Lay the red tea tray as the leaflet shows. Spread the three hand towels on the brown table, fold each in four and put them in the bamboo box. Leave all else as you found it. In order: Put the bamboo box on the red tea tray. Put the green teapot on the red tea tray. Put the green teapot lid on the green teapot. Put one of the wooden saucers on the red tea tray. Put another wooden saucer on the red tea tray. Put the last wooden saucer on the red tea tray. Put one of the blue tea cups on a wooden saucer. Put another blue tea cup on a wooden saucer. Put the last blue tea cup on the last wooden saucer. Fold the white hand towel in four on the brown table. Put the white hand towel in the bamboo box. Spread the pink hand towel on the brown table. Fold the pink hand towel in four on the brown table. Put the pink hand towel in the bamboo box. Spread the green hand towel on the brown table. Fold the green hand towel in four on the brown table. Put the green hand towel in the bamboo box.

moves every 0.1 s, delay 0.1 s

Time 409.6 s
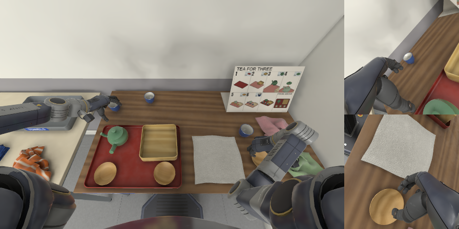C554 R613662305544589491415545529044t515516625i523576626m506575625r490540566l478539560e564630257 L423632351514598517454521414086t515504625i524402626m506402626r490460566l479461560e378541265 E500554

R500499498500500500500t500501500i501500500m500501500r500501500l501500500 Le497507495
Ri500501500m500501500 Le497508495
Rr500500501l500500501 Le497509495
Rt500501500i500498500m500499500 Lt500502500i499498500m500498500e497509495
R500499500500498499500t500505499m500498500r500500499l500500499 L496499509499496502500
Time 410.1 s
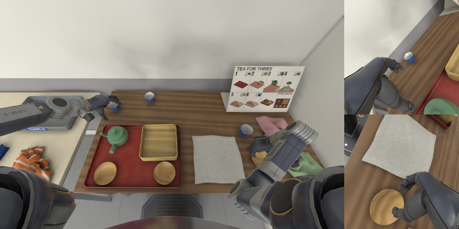C554 R612661305545589491415545528041t515519625i524575625m506575625r490541566l479539560e564630257 L423632352513598517455521413086t515504625i524402626m506402626r490460566l479461560e377545263 E500554

R499499499499496497500t500502500i500499500m500499500r500499500l500500499 L489499521497490503500
R499499499498496497500i500499500m500499500 L490499520498491503500e511485524
L495499509e503500508
Rl500500501 Le497507497
L499498498500499500500e496510495
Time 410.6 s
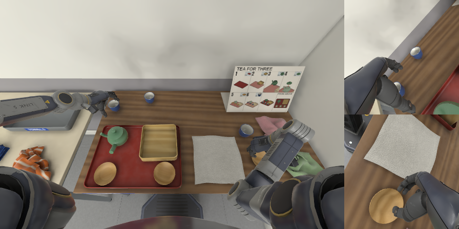C554 R612661305548587491416549523037t515521625i524573625m506573625r490540566l479539559e563630256 L419632359508598515463517409090t515506625i523400626m506401626r490460566l479461560e379541270 E500554

Le496513495
Rr500501500 L501499499e495513492
Le495517492
R500500500 Le494521489
Le494526487
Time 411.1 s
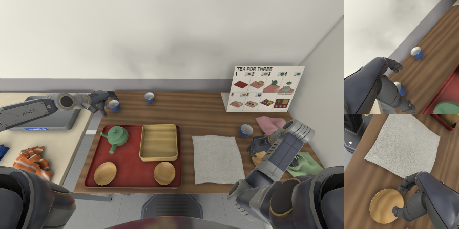C554 R612661305548587491416549523037t515521625i524573625m506573625r490540566l478539560e563631257 L419632359509599515464517408090t515506625i523400626m506401626r490460566l479461560e377548266 E500554

Le495530488
L500499499e497535486
Le499538486
L500499500e502539488
Le505541489
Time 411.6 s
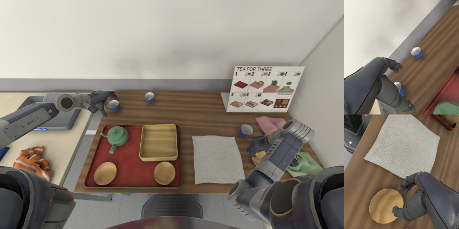C554 R612661305548587491416549523037t515521625i524573625m506573625r490540566l478539560e564630257 L419632359509599515464517408090t515506625i523400626m506401626r490460566l479461560e375565259 E500554

L500499500501500501500e509542491
L500499499e512542492
Le515541494
L501499499e518540497
Le521539500
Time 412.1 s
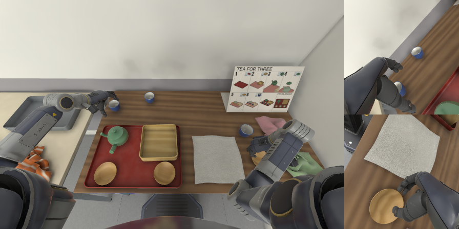C554 R612661305548587491416549523037t515521625i524573625m506573625r490540566l478539560e564631257 L419632359508598515464517408090t515506625i523400626m506401626r490460566l479461560e380587254 E500554

Le523537502
Le525535503
L500499499e527532505
Le528529507
L500499499e528525508
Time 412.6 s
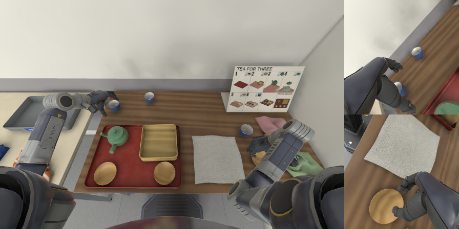C554 R612661305548587491416549523037t515521625i524573625m506573625r490540566l478539560e563631257 L419632359508598515464517408090t515506625i523400626m506401626r490460566l479461560e393607254 E500554

Le528522509
Le528520510
R500500499500499500500t500503500i500499500 L498501504500498501500t500502500i500498500m500498500e522513512
R499499499499497498500t500507499i500497500m500497500r500500499l500500499 L491503516498492502500e507501516
R498498499498495496500t500504500i500496500m500496500r500499500 L486507526497488502500t501502500i500498500m500497500
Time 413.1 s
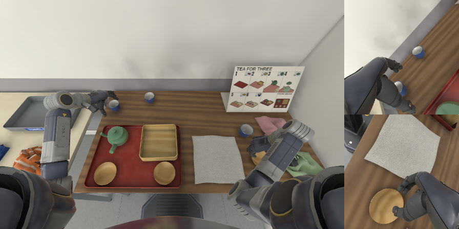C554 R612661305548587491416549522035t515522625i524572625m506573625r490540566l478539560e563631257 L418633361507599515466517407093t514507624i523399626m506400626r490460566l479461560e408619259 E500554

R497498500498494496500t500504499i500498500m500498500r500500499 L484511529498487502500
R497499499498494496500t500500501i500499500m500499500r500500501l501500500 L484515529498487501500t500502499i500498499m500498499
R496503499498494496500t500501500i500499500r499500500 L485518528498487500500
R496509499498495497500t500505499i499497499m500497499r500500499l500500499 L485519528499487500500t500503499i500496499m500498500
R496515499t500502500i500497500m500496500r499500500l500500501 L485519528499487501500
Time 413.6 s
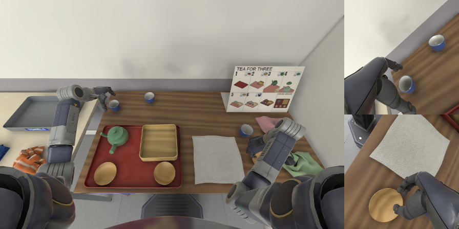C554 R611662305556583494418556511028t515526625i524569625m506570625r490540566l479539559e562631255 L409641376503599510489510401096t515509624i523400626m506397625r490460566l479461560e407614270 E500554

R496519498t500504499i500499500m500499500r500500499l501500500 L485518527499488501500i501495498m500498500
R496519499t500499501m500500501r500500501l500500501 L487514523499490501500t500501500e512496522
R497516499t500501500m500499500 L490511518500492501500t500501500m500499500e519500520
R498512499t500505499i500497499m500497499r500500499l500500499 L494509512500494501500i500496499m500499500e516501515
R499508499t500501500i500501500m500499500r500501500l501500500 L496506507500496501500e510500510
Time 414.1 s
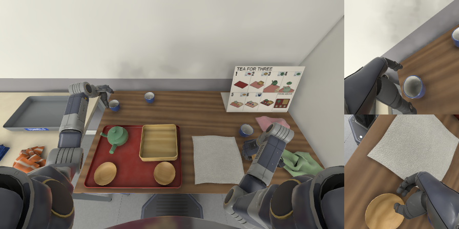C554 R609671305556583493418557510022t515529624i524567625m506567625r490540566l478539560e559632252 L402650389500600508507508401096t515512623i524399626m506394625r490460566l479461560e412611281 E500554

R499504499t500505499i500498500m500498500r500500499l501500499 Le505500505
Rt500497501i500501501m500501501r500500501l500500501
Rt500503499i500498500m500498499r500500499l500500499 L500499499
Rt500497501i500499500m500499500r500500501l500500501
hold
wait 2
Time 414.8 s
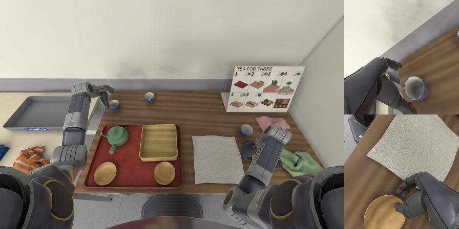C554 R608672305556583494418556510019t515530624i524565625m506564625r490540566l479539560e558632251 L402651390499600508510508401096t515512623i524395625m506394625r490460566l479461560e414611284 E500554

Rt500499500
hold
L501498499
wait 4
R500501499
R500502499
R500503499
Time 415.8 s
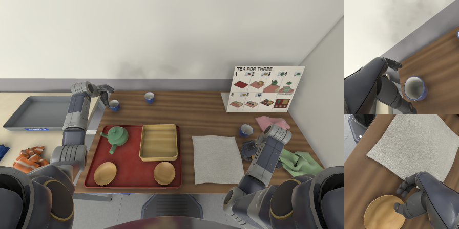C554 R608673305556583494418556510020t515529625i524565625m506564625r490540567l479539560e558632251 L402650390499600508510508401096t515512623i524395625m506394625r490460566l479461560e414611284 E500554

R500503499
R500503499
R500503499
R500502499
R500502499
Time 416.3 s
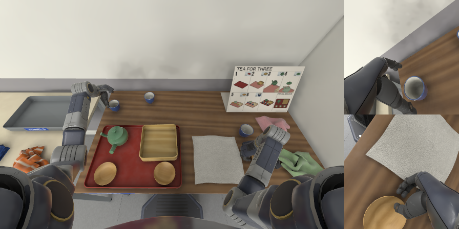C554 R608674305556583494418556510020t515529625i524565625m506564625r490540567l479539560e558632251 L402650390499600508510508401096t515512623i524395625m506394625r490460566l479461560e414611284 E500554

R500503499
R500503499
R500503499
R501502499
R501502499
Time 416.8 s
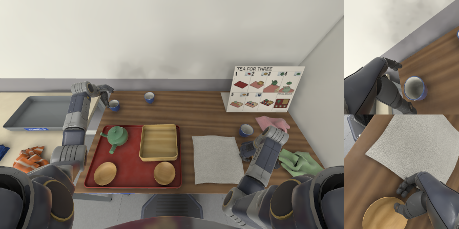C554 R608676305556583494418556510020t515529625i524565625m506564625r490540567l479539560e558632250 L402650390499600508510508401096t515512623i524395625m506394625r490460566l479461560e414611284 E500554

R500502499
R500502499
hold
R501500499m501502501
Rm501503501
hold
Rm500503501
hold
Rm500503501
hold
R501501499m500503501
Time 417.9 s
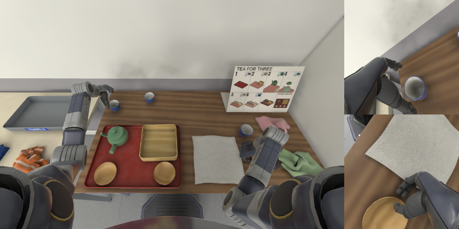C554 R608676305556583494418556510020t515529625i524564625m506564625r490540567l479539560e558632250 L402650390499600508510508401096t515512623i524395625m506394625r490460566l479461560e414611284 E500554

R503500498
R505500498
R507501498
R507501498
R506501498
R506501498
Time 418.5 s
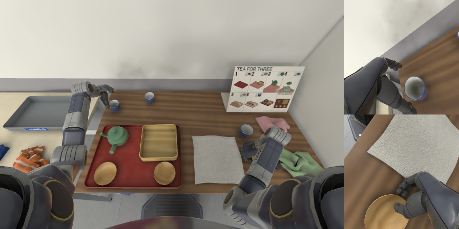C554 R610676305556583494418556510020t515529625i524564625m506565626r490540567l479539560e559632251 L402650390500600508510508401096t515512623i524395625m506394625r490460566l479461560e414611284 E500554

R507501498
R506501499
hold
Rm500501500
hold
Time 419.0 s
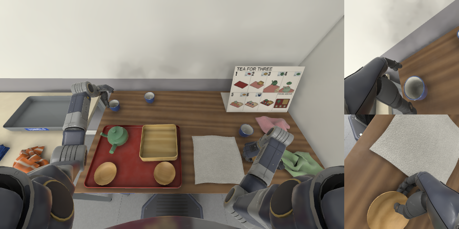C554 R612676305556583494418556510020t515529625i524564625m506565625r490540567l479539560e560631252 L402650390500600508510508401096t515512623i524395625m506394625r490460566l479461560e414611284 E500554

Rt500501500m500500501
Rt500505500i500496500m500495500
hold
Rt500505500i500496500m500494499
Rt500505500i500496500m500494500
Rt500505500i500496500m500495500
Rt500505500i500496500m500495500
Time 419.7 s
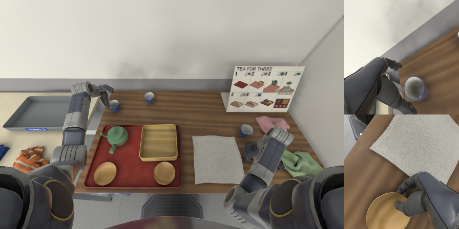C554 R612676305556583494418556510009t515535625i524560625m506558625r490540567l479539560e559631252 L402650390499600508510508401096t515512623i524395625m506394625r490460566l479461560e414611284 E500554

Rt500505500i500495500m500494500
Rt500505500i500495500m500499500
Rt500500499i500495500
Rt500506498i499499499m500496498r500500499l500500499
Rt500510496i499498498m499493497r500500498l500500498
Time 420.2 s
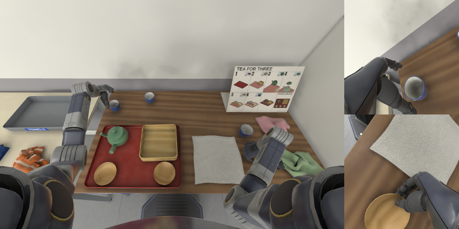C554 R612676305556583494418556510001t515539625i524554626m507555626r490540567l479539560e559631252 L402650390499600508510508401096t515512623i524395625m506394625r490460566l479461560e414611284 E500554

Rt501515495i499497498m499492497r500500497l501500497
Ri499495498r500500497
Rr500500497l501501497
Rr500500497
Rr500500497l500500498
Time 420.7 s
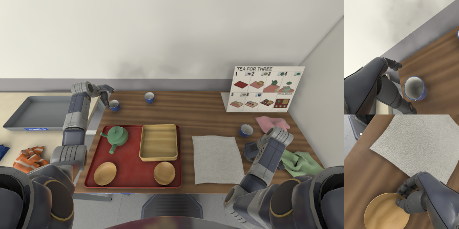C554 R612676305556583494418556510000t515540624i524555625m506554626r490540563l479539557e559631252 L402650390499600508510508401096t515512623i524395625m506394625r490460566l479461560e414611284 E500554

Rr500500497l500500498
hold
Rr500501497l500501498
R500499499
R500497499
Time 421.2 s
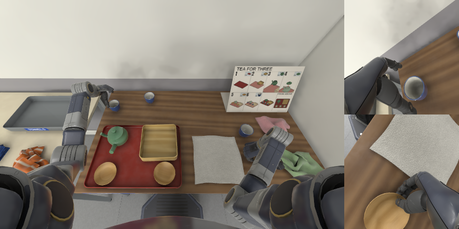C554 R612676305556583494418556510000t515540624i524555625m506554626r490540559l479540553e559631252 L402650390499600508510508401096t515512623i524395625m506394625r490460566l479461560e414611284 E500554

R500495499r500501498l500501498
R500493499
R500492499
R500491499r499502499
R500490499
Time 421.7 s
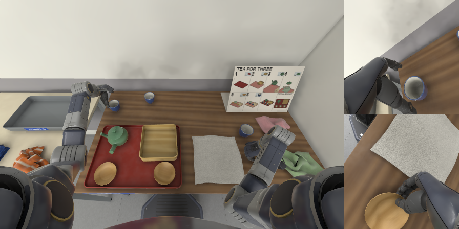C554 R612674304556583494418556510000t515540624i524555625m506553626r490541556l478542551e560631252 L402650390499600508510508401096t515512623i524395625m506394625r490460566l479461560e414611284 E500554

R501490499
R501491499
R500490499
R500490500
R500490500
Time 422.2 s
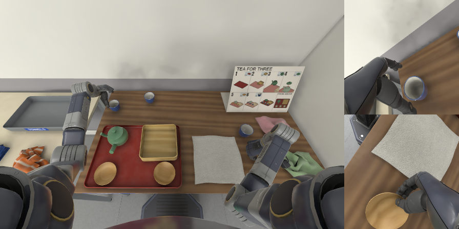C554 R612669304556583494418556510000t515540625i524555625m506553626r490543556l478542551e560631253 L402650390499600508510508401096t515512623i524395625m506394625r490460566l479461560e414611284 E500554

R500491499
R500493499
R501495499
R500496499
R500497499
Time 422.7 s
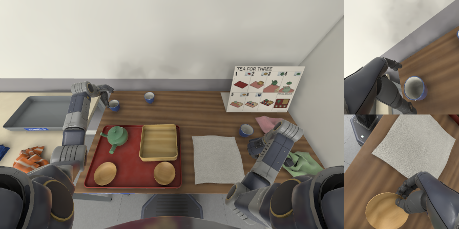C554 R612664305556583494418556510000t515540625i524555625m506553626r490543556l478542551e561631254 L402650390499600508510508401096t515512623i524395625m506394625r490460566l479461560e414611284 E500554

hold
hold
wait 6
L501499499
L503498501501502500500
L506497503503503499500
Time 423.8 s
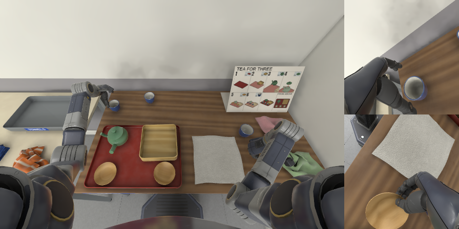C554 R612664305556583494418556510000t515540625i524555625m506553626r490543556l478542551e561631254 L402650390499600508509508401096t515512623i524395625m506394625r490460566l479461560e414611284 E500554

L508496505505504499500
L511494506506506499500e498499500
L513492508507507499500e497498500
L515491509508508499500e498499500
Rt500512496i499494498 L517490510510508498500e499500500
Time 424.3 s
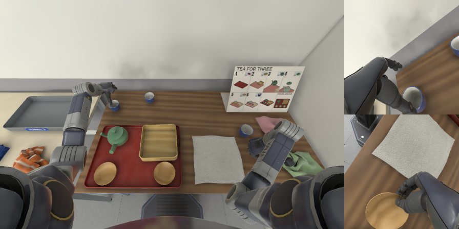C554 R612664305556583494418556510000t515540625i524555625m506553626r490543556l478542551e561631254 L408647395503598518499518402096t515512623i524395625m506394625r490460566l479461560e414611283 E500554

L518487511511508498500e499500499
L519485512513508498500e499499500
L519483513514508499500e499499499
L517481512515507499500e498500499
L516480512516505498500e498500499
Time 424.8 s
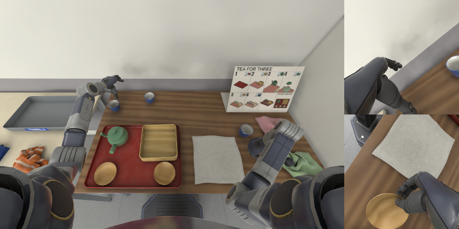C554 R612664305556583494418556510000t515540625i524554625m506553626r490543556l478542551e561631254 L418640403509592539485540409096t515512623i524395625m506394625r490460566l479461560e413611282 E500554

L513479511517503498500e499500498
L510478510517502499500e499500498
L506479509516499499500e498500499
L502480509515496499500e498500499
L498483507514494499500e499501499
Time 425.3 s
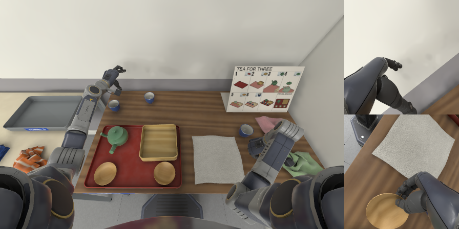C554 R612664305556583494418556510000t515540625i524554625m506553626r490543556l478542551e561631254 L423628410512576564484565426096t515512623i524395625m506394625r490460566l479461560e412612281 E500554

L493487505511491500500e499501498
L488492503508489500500e499501498
L485498501505487500500
L482506498502485500500e499500498
L480512494498485500500e503503497
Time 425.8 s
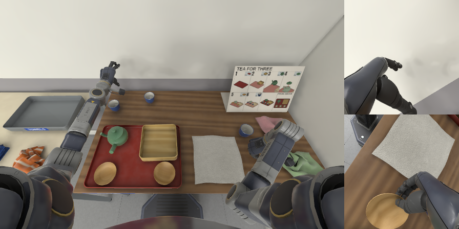C554 R612664305556583494418556510000t515540625i524554625m506553626r490543556l478542551e561631255 L417624413499565576496576435096t515512623i524395625m506394625r490460566l479461560e410611280 E500554

L481521491493485501500e501502498
L480524489490486501500e498499499
L479522489488488501500e496497501
L478516490488491502500e494494503
L479511491488493501500e492492504
